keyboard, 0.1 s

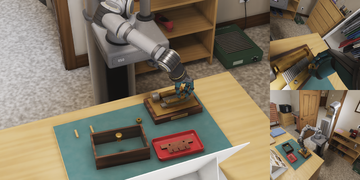R 142 1127 1294, -13 99 -9, 82 16 54, 14, tips 13 27 103, 20 54 104, 4 54 104. Base. Camera 1221, -2 65 76, 100 3 0

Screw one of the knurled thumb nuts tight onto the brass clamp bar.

> e11 x13
